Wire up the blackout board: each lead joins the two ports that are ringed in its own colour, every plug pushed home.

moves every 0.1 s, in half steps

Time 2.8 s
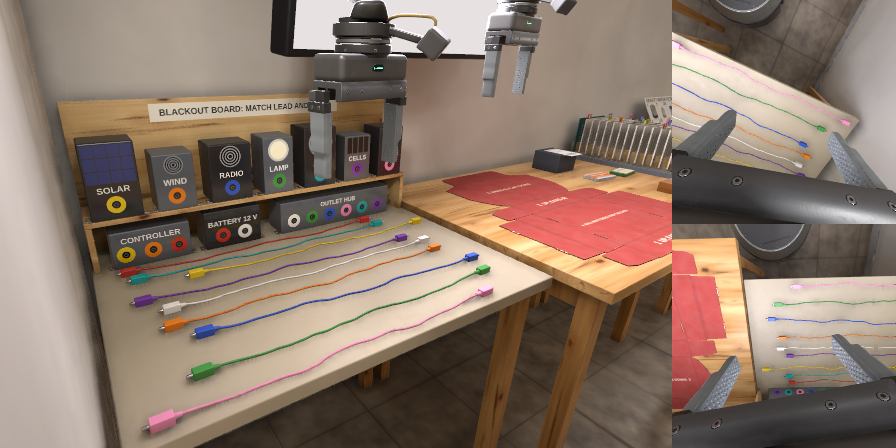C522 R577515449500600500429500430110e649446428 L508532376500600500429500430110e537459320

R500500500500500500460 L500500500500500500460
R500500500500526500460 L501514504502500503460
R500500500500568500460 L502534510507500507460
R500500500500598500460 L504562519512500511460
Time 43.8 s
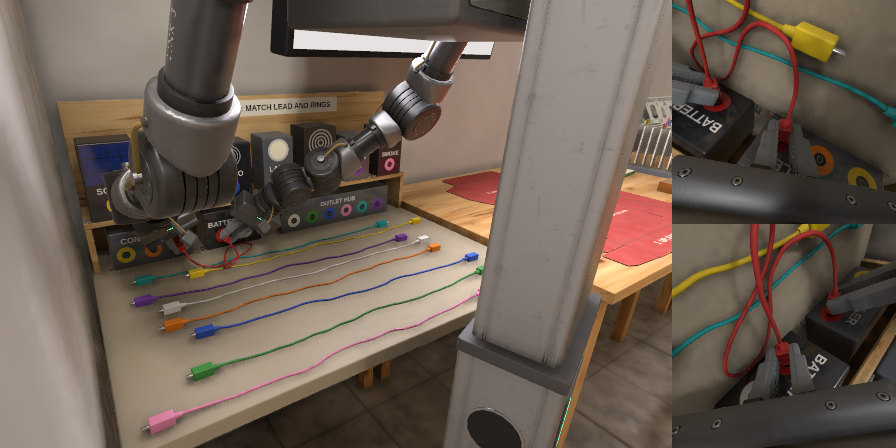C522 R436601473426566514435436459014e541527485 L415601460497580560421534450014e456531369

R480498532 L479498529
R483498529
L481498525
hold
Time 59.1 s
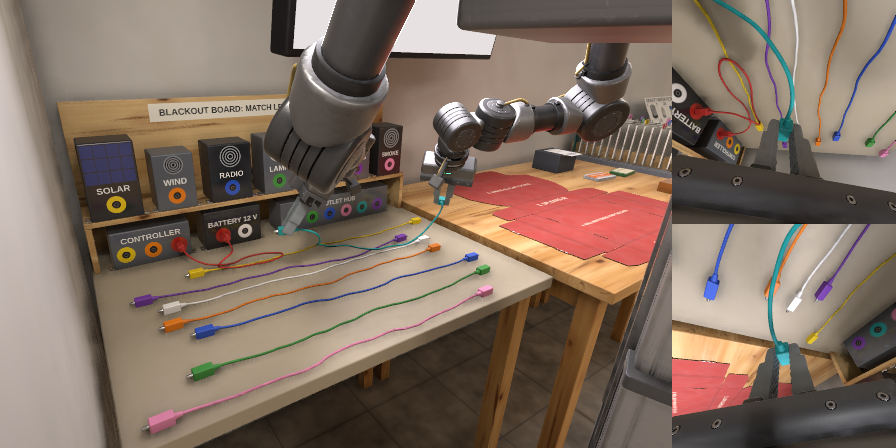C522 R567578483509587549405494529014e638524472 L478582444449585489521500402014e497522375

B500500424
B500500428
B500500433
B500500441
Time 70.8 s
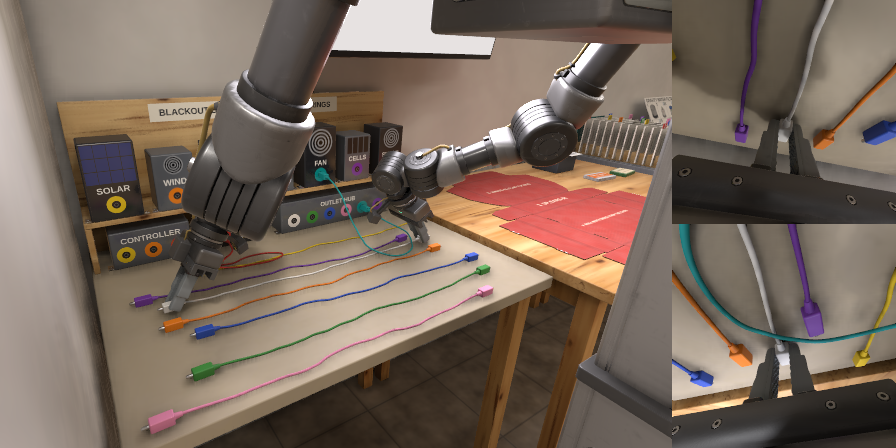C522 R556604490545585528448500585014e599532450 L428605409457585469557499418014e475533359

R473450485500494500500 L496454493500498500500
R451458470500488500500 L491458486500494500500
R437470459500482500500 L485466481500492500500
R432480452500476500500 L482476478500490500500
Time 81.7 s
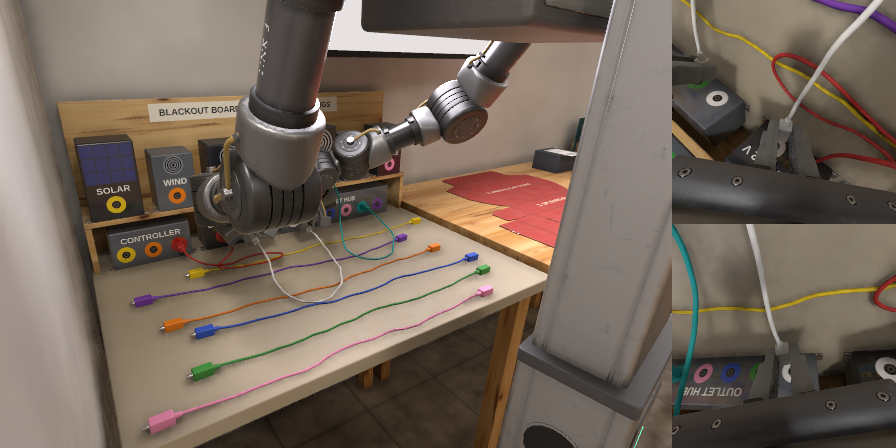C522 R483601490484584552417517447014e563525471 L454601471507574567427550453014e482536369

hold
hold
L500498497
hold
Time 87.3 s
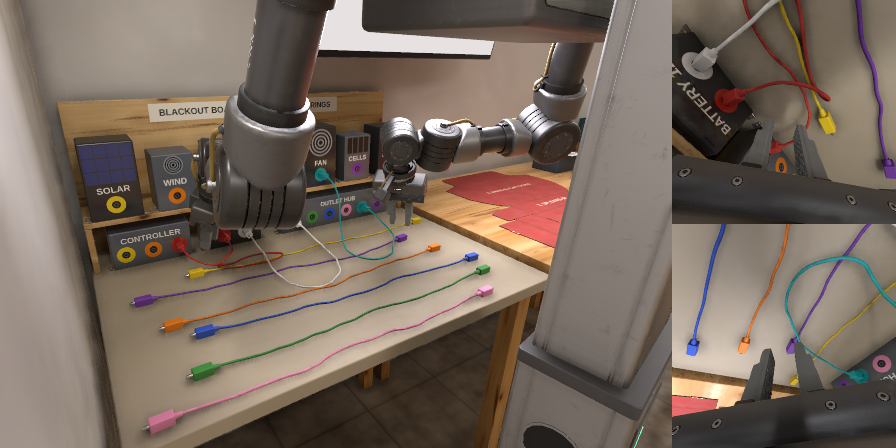C522 R541590475515593535407501536025e608534466 L432595453472592526483522404025e478536367

R573528528506540495500 L477504472486470505500
R562524527508538497500 L481504474486470505500
R553520525506536495500 L482504476488470507500
R541514522506532495500 L483504477490472507500
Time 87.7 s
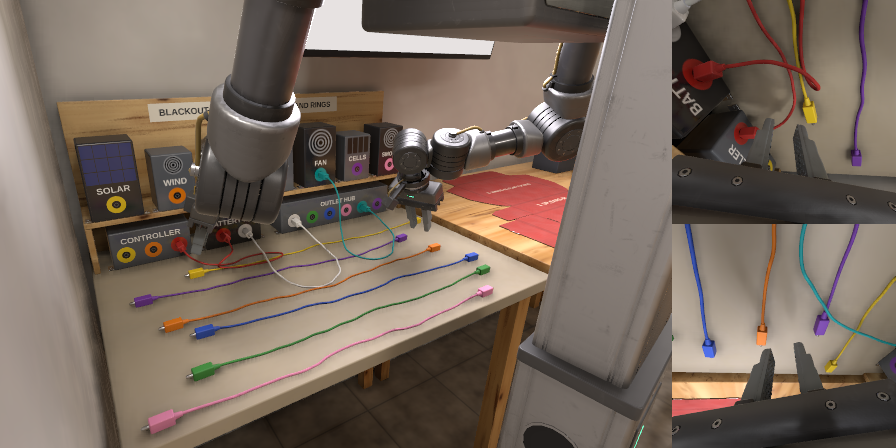C522 R554595481527590534419502559025e615533467 L428596448464593511504513401025e473534369

R532510516505526496500 L486504481494476505500
R516504508503516498500 L492502489496486501500
R507502502 L496500495497494500500
hold
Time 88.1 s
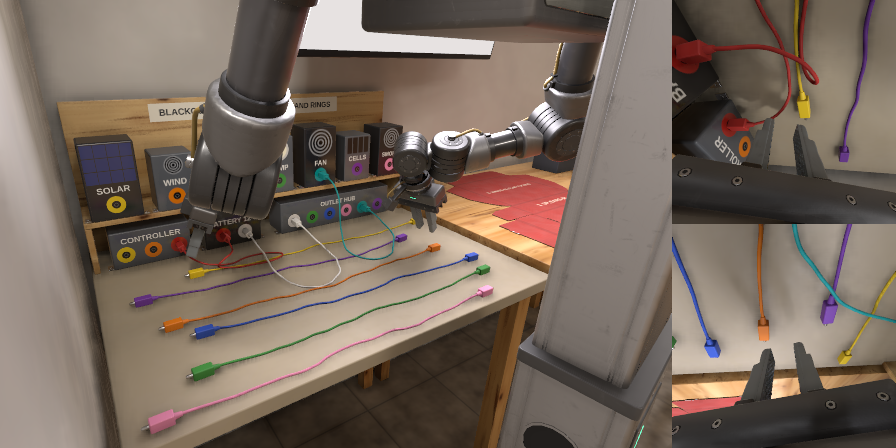C522 R557596483531589532426501567025e615533467 L426596446462592505512511401025e471532371

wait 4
L502500499
hold
hold
hold
B500500505
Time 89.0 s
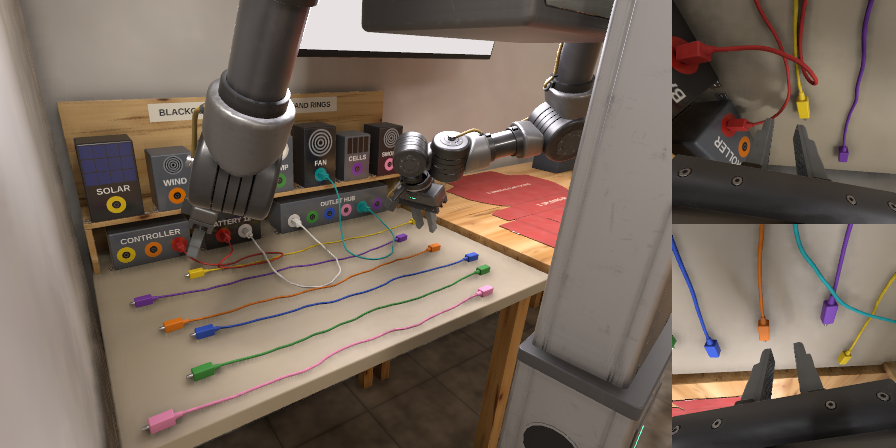C522 R557596483531589533425502567025e615533467 L426596445462592505512511401025e471532371

B500500520
B500500538
R497498500 L498502497 B500500551
R496498498 B500500551
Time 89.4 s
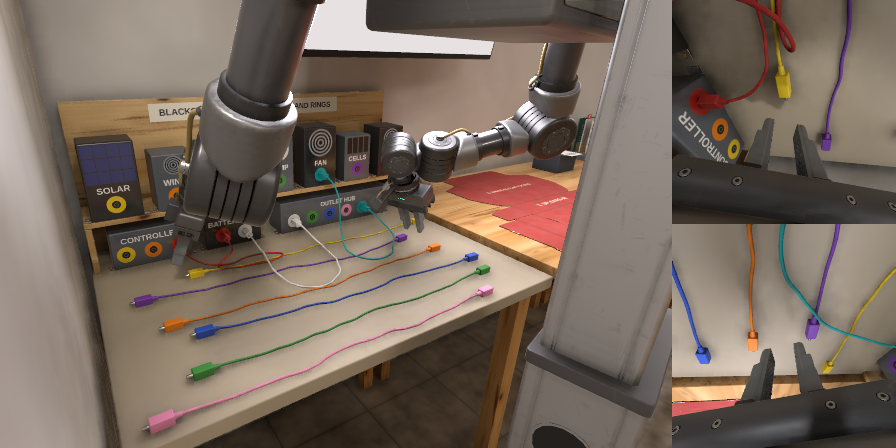C522 R547596482528589535420502560025e607533471 L420596433462592502521511403025e472532363

B500500541
B500500521
hold
L504496504
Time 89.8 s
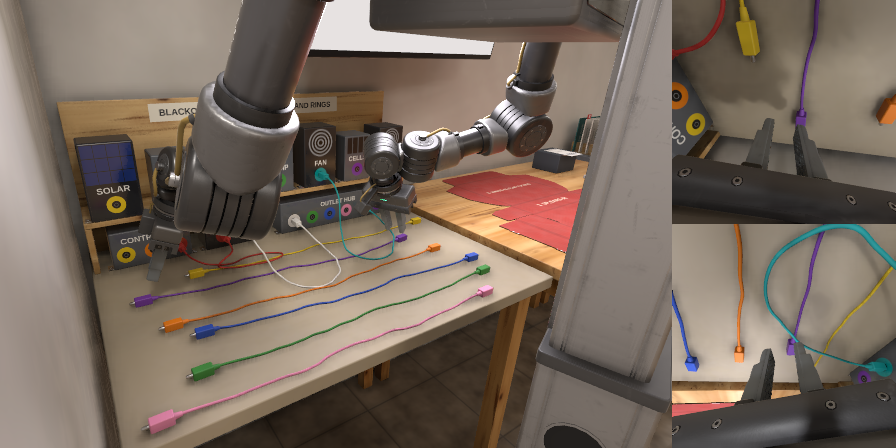C522 R538595480525589537415502553025e598533475 L416596421462593499529511405025e473532355

R503500501 L502498504
hold
hold
R500500500
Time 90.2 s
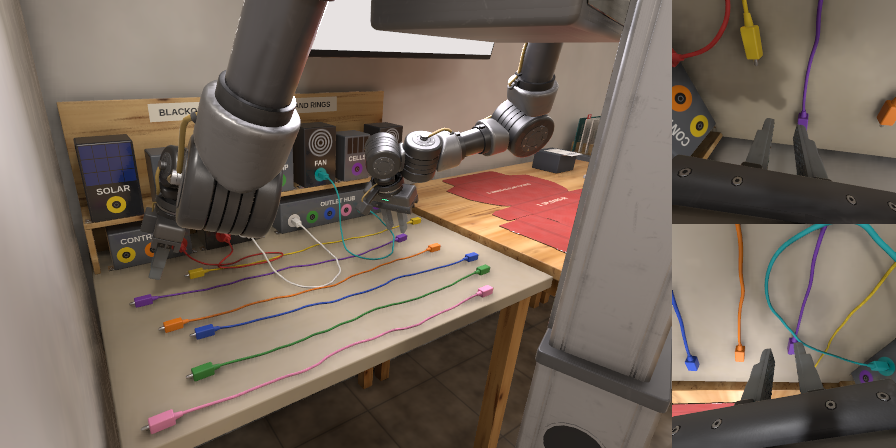C522 R538595480525589537415502553025e599533475 L416596422462592499529511405025e473532356

hold
hold
hold
hold
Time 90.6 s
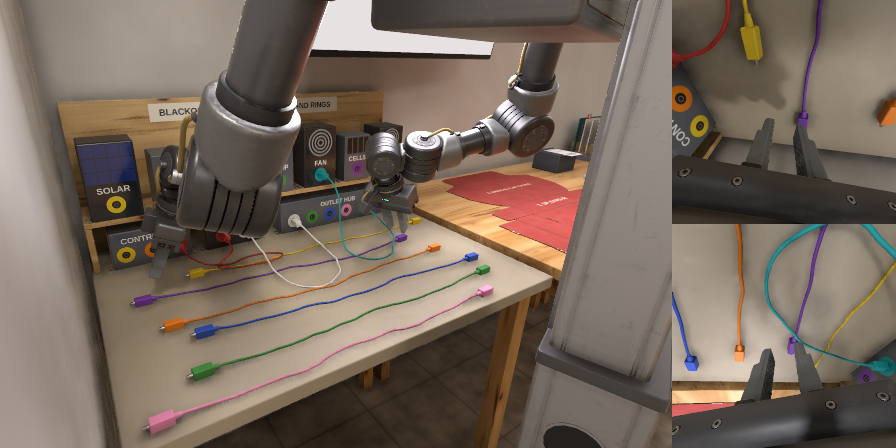C522 R539595480525589537415502553025e599533475 L416596422462592499529511405025e473532356

R507502514499510503500 L495500489496490500500
R514504531498522505500 L490500480493482499500
R517504538496530506500 L487500475488476499500
R514502538496532504500 L489500474488474499500
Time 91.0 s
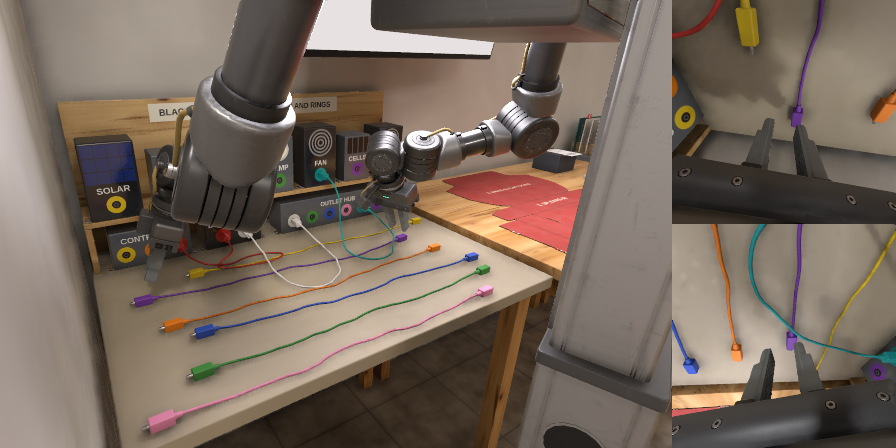C522 R541596485527591533423500564025e601534472 L415596419463592491538506408025e471531358

R514500536497532504500 L489498474488474499500
R512498532499528503500 L489500474491476500500
R507498519500518500500 L492500484494486501500
hold
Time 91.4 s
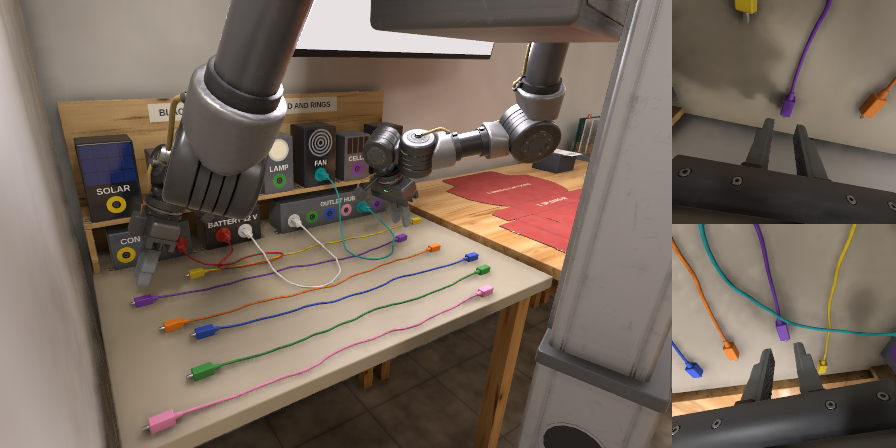C522 R543596491531592525436500577025e601535469 L412596414465591479552501415025e468528361

hold
hold
R505514506502502499500 L500510500499498498500
R511528512 L502522499
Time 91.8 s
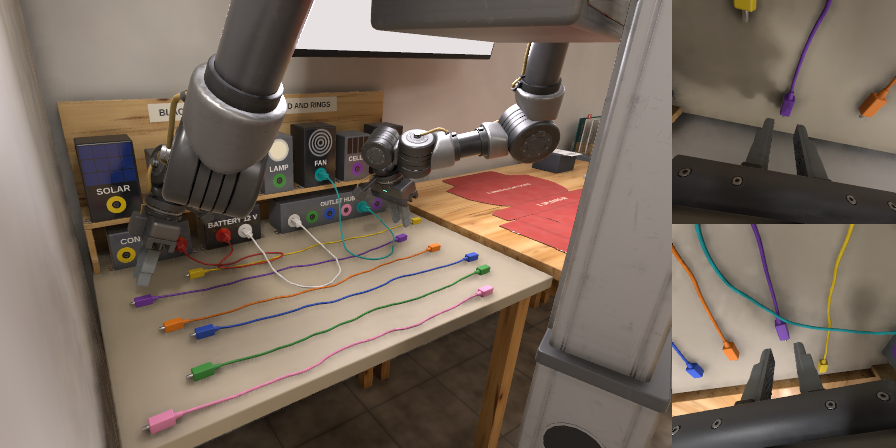C522 R543597492532591525437500578025e601535469 L412597414466591479553500415025e468528362

R513538512502502499500 L502532499
R507540505501502502500 L503536501500498500500
R502536499 L500534500
R496530497 L500530500
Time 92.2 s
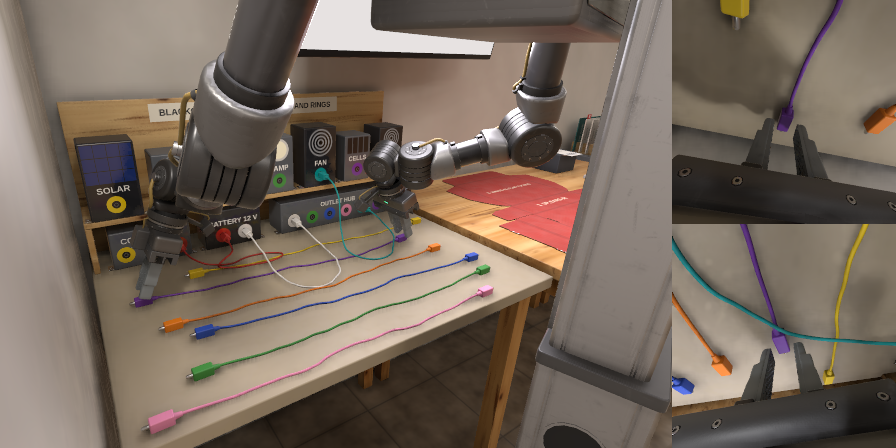C522 R545605493532591525439500579025e600536466 L413604414466591478554499416025e470527366

R490518494 L502522499
R488508490 L500516500
R492500493
hold
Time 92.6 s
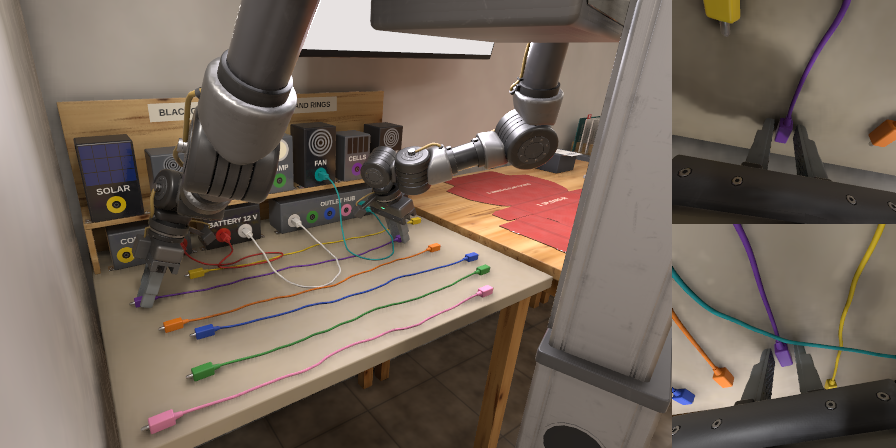C522 R543607492532591526438499579025e598537464 L413607414466591478554500416025e471527369

hold
R500500500500500500475 L502500499500500500475
hold
hold
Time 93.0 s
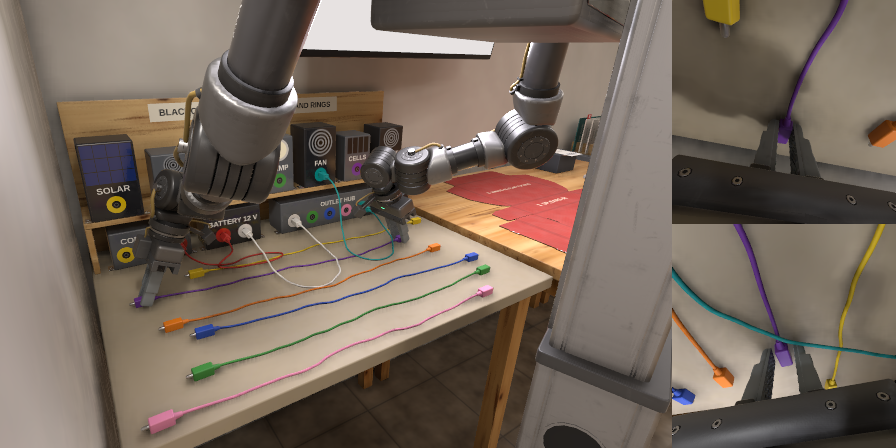C522 R543607492532591526438499579016e598537465 L413607414466591478554500416014e471527368

hold
hold
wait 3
R503476496 L503480496500498500500
R511454490 L512462492500496500500
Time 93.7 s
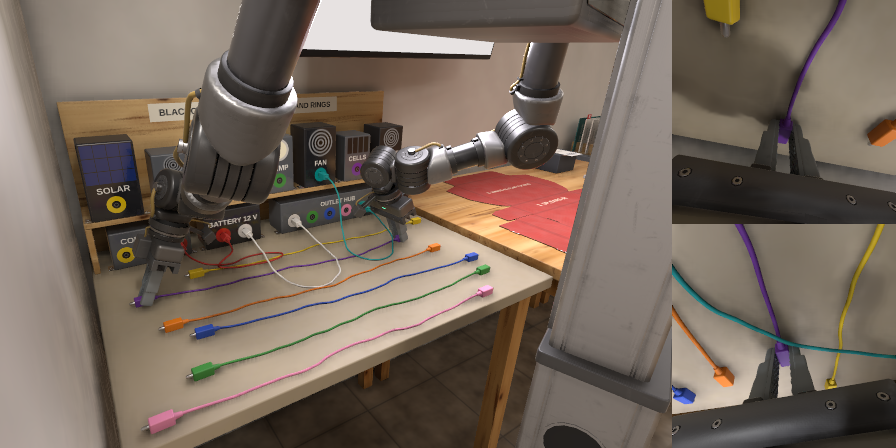C522 R543607492532591526438499579014e598537465 L413607414466591478554500416014e471527367

R533444481500502500500 L535460480500492500500
R557448471499504498500 L557466471498486501500
R572454466499506498500 L571474464498484501500
R579462465499506498500 L578480463500484500500
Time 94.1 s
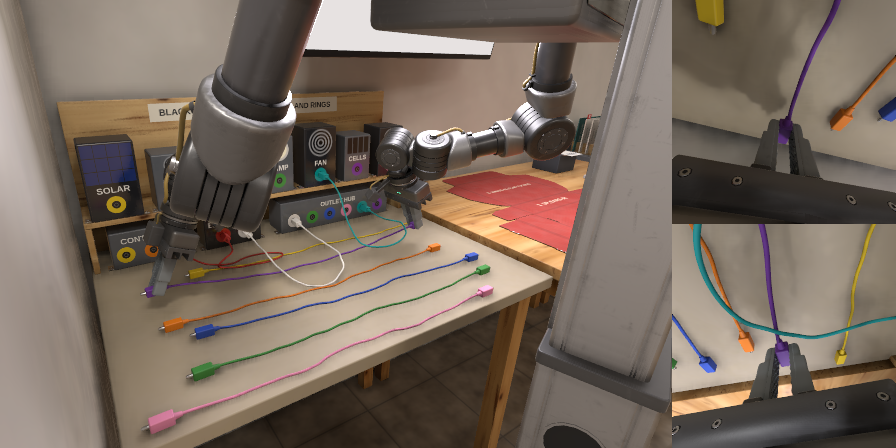C522 R553595487532591525440499580014e610533470 L423598409468591475561500421014e471531357

R581472461500506500500 L582488459499486498500
R582480459500506500500 L581490457499488498500
R580490455500506500500 L582496454499492498500
R581500452499506498500 L583500451499494498500
